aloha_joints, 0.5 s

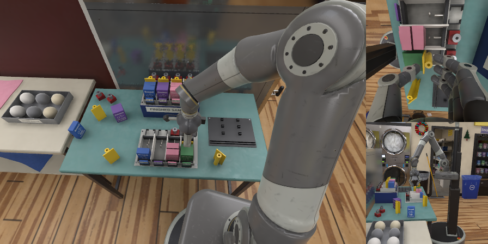R joints -6 27 34 124 -33 44 35, 395 258 992, -5 -1 -100, 98 17 -5, 32, tips 0 -28 176, 30 23 177, 0 27 179, -30 22 177. Torso joints 847. Base. Head 15 56. Camera 9 176 1704, 54 15 -83, 27 -96 0
[-0.113, 0.463, 0.601, 2.165, -0.582, 0.771, 0.608, 0.21, 0.000, -0.028, 0.176, 0.030, 0.023, 0.177, 0.000, 0.027, 0.179, -0.030, 0.022, 0.177, 0.847, 0.000, 0.000, 0.000, 0.270, 0.978]

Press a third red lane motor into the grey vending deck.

[-0.080, 0.407, 0.635, 2.156, -0.545, 0.838, 0.541, 0.25, 0.000, -0.032, 0.176, 0.030, 0.029, 0.178, 0.000, 0.029, 0.178, -0.030, 0.029, 0.178, 0.847, 0.000, 0.000, 0.000, 0.269, 0.977]
